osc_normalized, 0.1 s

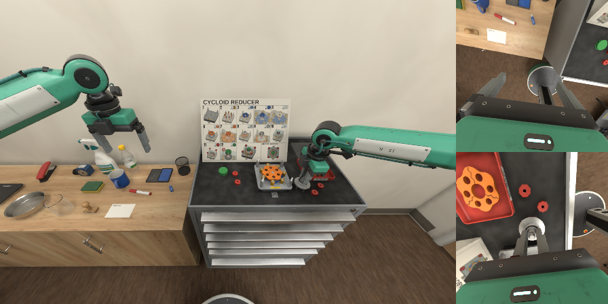R 533 -311 58, 0 1 -100, -100 1 0, 19. L 510 305 237, 0 0 -100, 0 -100 0, 110. Base. Camera 141 -1 531, 76 -1 -65, -1 -100 0

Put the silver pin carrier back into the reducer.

[0.014, 0.024, 0.119, 0.000, 0.000, 0.000, 0.84, 0.000, 0.000, 0.000, 0.000, 0.000, 0.000, -1.00, 0.000, 0.000, 0.000]
